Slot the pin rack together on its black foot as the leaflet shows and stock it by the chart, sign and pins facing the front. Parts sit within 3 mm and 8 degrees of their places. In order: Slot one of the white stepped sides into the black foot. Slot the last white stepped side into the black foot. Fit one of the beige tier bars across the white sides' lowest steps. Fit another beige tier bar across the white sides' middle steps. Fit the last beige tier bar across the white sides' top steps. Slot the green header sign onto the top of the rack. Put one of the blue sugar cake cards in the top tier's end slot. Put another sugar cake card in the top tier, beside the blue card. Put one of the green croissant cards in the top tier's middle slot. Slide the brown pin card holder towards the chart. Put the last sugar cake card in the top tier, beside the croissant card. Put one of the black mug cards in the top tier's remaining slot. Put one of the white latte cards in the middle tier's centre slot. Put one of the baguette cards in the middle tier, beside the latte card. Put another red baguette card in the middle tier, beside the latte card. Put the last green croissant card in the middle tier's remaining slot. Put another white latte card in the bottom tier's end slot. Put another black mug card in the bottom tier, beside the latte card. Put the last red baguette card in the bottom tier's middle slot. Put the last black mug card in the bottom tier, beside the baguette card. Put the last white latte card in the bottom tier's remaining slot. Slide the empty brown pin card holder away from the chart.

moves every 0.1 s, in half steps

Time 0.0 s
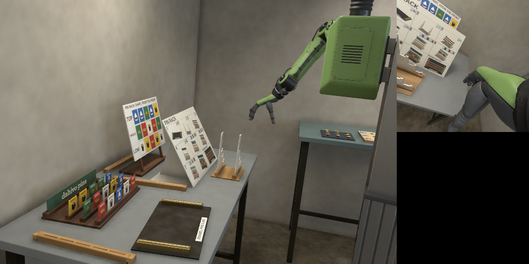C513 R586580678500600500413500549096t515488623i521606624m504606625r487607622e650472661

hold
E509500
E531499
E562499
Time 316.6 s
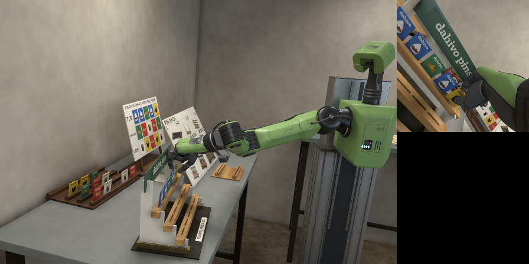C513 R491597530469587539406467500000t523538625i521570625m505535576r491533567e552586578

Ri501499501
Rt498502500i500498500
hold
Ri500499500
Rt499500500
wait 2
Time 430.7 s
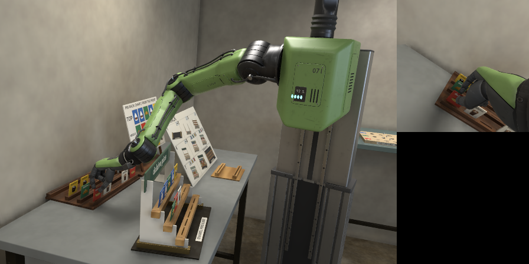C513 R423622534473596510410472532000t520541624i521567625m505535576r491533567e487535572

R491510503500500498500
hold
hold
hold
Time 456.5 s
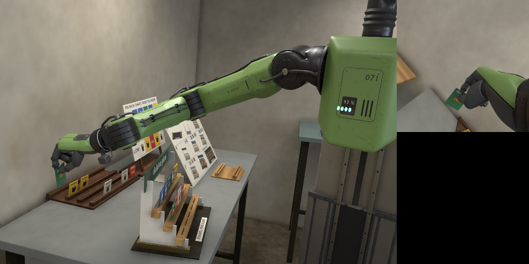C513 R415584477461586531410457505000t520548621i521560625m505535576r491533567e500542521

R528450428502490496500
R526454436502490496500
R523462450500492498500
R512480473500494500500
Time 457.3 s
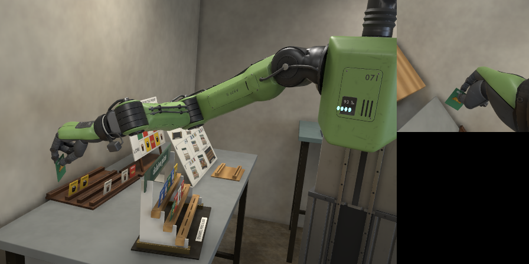C513 R421574462460587529409459497000t520548621i521560625m505535576r491533567e499547515

B495500497
B487500491
B477500483
B468501476
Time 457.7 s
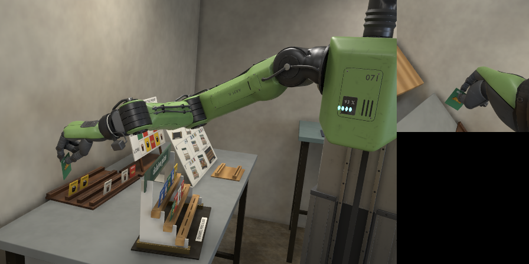C513 R424574470461587530409459499000t520548621i521560625m505535576r491533567e503547521

R506498506 B459501469
B452502466
R502498502 B445502462
B440502459
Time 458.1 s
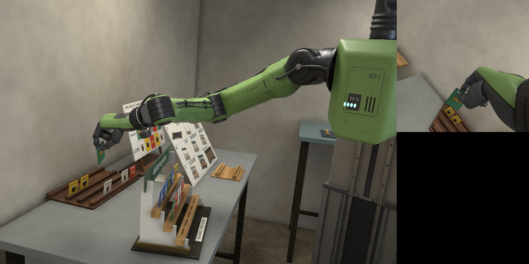C513 R438574505464587534409459509000t520548621i521560625m505535576r491533567e522547547

B436503456
B433503452
R502498502 B431503452
B431503453
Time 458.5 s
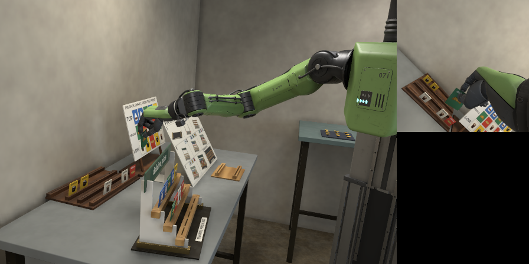C513 R465574550469587539411459521000t520548621i521560625m505535576r491533567e554547580

B432503453
B434503455
B438503458
B444502462
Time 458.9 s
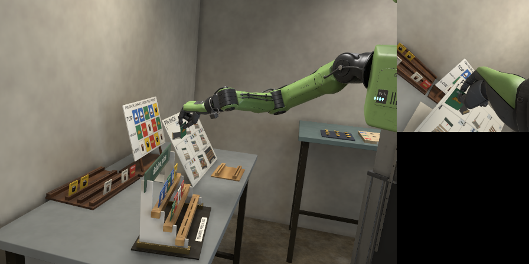C513 R497574591475587543415459534000t520548621i521560625m505535576r491533567e590547608

B450502467
R498500494 B457502471
B465501476
B474501484
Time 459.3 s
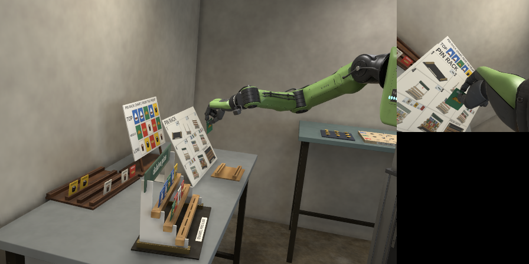C513 R522574615479587545419459541000t520548621i521560625m505535576r491533567e615547624

R496500495 B484501490
B493501496
B499501506
B501501519
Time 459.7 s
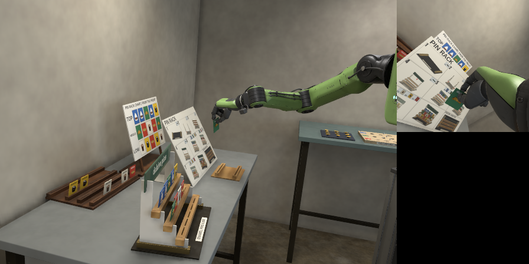C513 R527574618479587545419459542000t520548621i521560625m505535576r491533567e620547626

B501501535
R499498498 B500501548
R500498496 B500501559
B501501567
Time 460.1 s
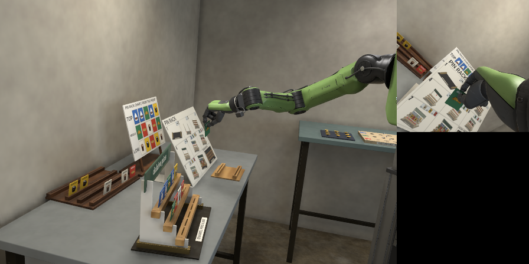C513 R516574595473587541414459531000t520548621i521560625m505535576r491533567e607547616

R499500496500500500500 B501501571
B500501571
B500501568
B500501561
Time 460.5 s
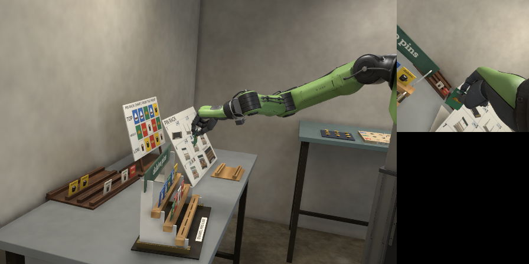C513 R505574556465587535409459512000t520548621i521560625m505535576r491533567e590548596

B500501550
R500500502 B500501538
B500501524
hold
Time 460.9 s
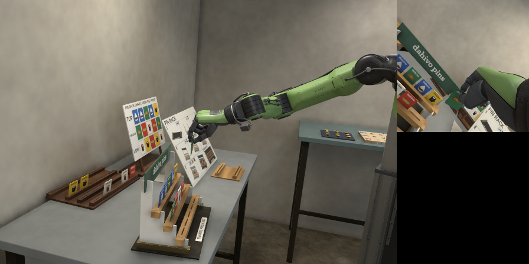C513 R503574533461587531409459501000t520548621i521560625m505535576r491533567e583547583

R502500504
hold
hold
hold
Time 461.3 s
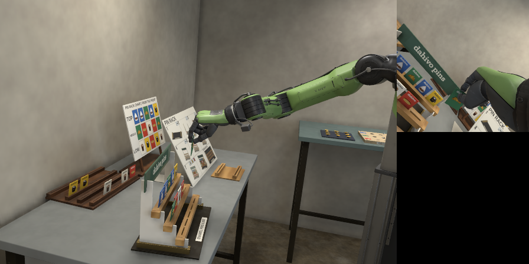C513 R503574534461587531409459501000t520548621i521560625m505535576r491533567e583547583

B500500500
R500504500
R500518500e500518500
R500536500e500534500
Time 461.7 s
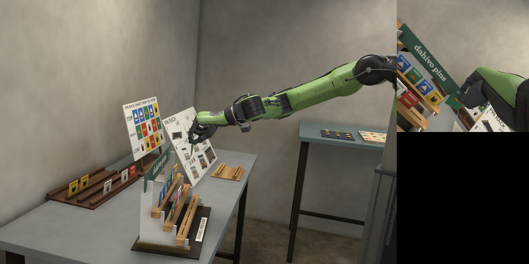C513 R503575534461587530409459501000t520548621i521560625m505535576r491533567e583548584

R500548500e502544500
R500552498e502546500
R500548498e500546500
R502536498e498542498
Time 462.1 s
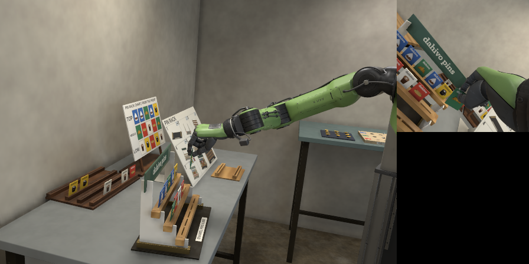C513 R503586534461587530409459501000t520548621i521560625m505535576r491533567e583558584

R500518498e496528498
Re498512498
hold
hold
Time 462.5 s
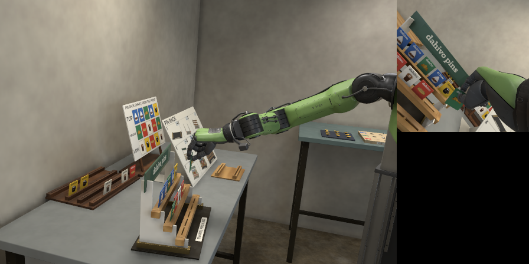C513 R503589534461587530409459501000t520548621i521560625m505535576r491533567e583562583

hold
R500504500
R494516494492502500500
R487532487482504499500
